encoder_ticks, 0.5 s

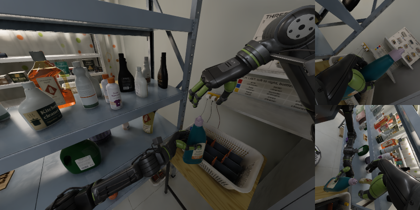R joints 99 55 -47 103 116 -96 -32, 396 -212 1273, 31 -1 -95, 5 100 1, 68, tips 15 5 124, 24 88 125, 7 88 125, -10 40 66, -21 39 59. L joints 44 11 -67 107 6 -26 127, 412 -219 1074, -15 -99 -2, -99 15 -1, 42, tips 14 -18 124, 20 -74 125, 4 -75 125, -13 -75 121, -27 -88 110. Torso joints 443. Base. Head -7 30. Camera 114 -14 1437, 86 -10 -50, -12 -99 0
3179,2679,1511,3221,3368,957,1687,68,15,5,124,24,88,125,7,88,125,-10,40,66,-21,39,59,2550,2176,1280,3261,2117,1751,3498,42,14,-18,124,20,-74,125,4,-75,125,-13,-75,121,-27,-88,110,443,0,0,2048,1969,2387

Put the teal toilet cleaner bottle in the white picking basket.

3097,2724,1513,3286,3346,1013,1654,54,15,17,124,24,81,125,7,81,125,-10,40,66,-21,39,60,2551,2177,1281,3264,2118,1748,3499,27,18,-50,115,20,-54,120,4,-67,123,-14,-71,121,-27,-88,110,443,0,0,2048,1969,2387
